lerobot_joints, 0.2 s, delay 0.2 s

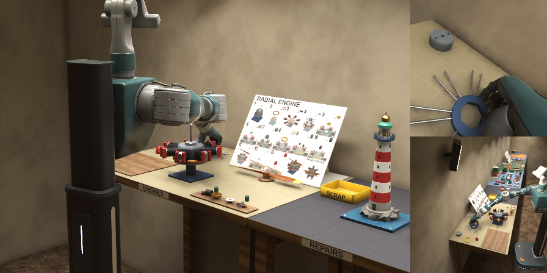R joints 80 -6 -99 35 -119 49 -114, 748 119 815, 1 16 -99, 99 -13 -1, 44, tips 15 6 125, 15 86 126, 6 44 71, -10 40 63, -21 40 57. Torso joints 639. Base. Camera -1358 -1100 1433, 84 49 -22, 50 -86 0
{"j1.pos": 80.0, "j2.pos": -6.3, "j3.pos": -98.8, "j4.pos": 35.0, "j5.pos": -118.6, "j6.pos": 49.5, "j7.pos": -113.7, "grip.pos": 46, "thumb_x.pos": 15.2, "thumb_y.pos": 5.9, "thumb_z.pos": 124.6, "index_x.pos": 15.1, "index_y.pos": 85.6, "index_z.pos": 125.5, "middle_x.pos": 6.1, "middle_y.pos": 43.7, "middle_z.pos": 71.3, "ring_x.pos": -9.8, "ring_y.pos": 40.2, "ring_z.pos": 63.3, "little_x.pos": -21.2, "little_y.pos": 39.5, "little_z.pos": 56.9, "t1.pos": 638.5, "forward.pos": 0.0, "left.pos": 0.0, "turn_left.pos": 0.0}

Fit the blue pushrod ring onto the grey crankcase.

{"j1.pos": 85.7, "j2.pos": -2.8, "j3.pos": -97.5, "j4.pos": 43.0, "j5.pos": -117.0, "j6.pos": 55.2, "j7.pos": -112.2, "grip.pos": 30, "thumb_x.pos": 16.0, "thumb_y.pos": 26.8, "thumb_z.pos": 123.6, "index_x.pos": 16.8, "index_y.pos": 64.8, "index_z.pos": 123.5, "middle_x.pos": 6.1, "middle_y.pos": 43.8, "middle_z.pos": 66.2, "ring_x.pos": -9.8, "ring_y.pos": 40.1, "ring_z.pos": 58.5, "little_x.pos": -21.1, "little_y.pos": 40.9, "little_z.pos": 53.6, "t1.pos": 638.6, "forward.pos": 0.0, "left.pos": 0.0, "turn_left.pos": 0.0}
